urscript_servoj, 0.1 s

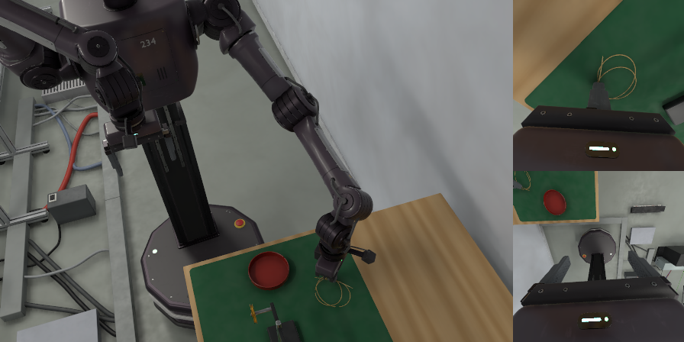R joints 160 13 -132 122 -37 48 -164, 373 -50 1198, 0 0 -100, 0 -100 0, 110. L joints 50 22 -31 32 -70 -51 -67, 595 308 824, 0 0 -100, 67 -74 0, 0. Torso joints 824. Camera 1198 20 1985, -66 14 -74, 31 94 -10
servoj([2.7894, 0.2340, -2.3025, 2.1235, -0.6443, 0.8327, -2.8681]) # right
rq_move(0) # right
servoj([0.8773, 0.3905, -0.5337, 0.5670, -1.2294, -0.8825, -1.1727]) # left
rq_move(255) # left
set_torso([0.824])

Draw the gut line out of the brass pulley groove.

servoj([0.8768, 0.3909, -0.5343, 0.5618, -1.2226, -0.8800, -1.1765]) # left
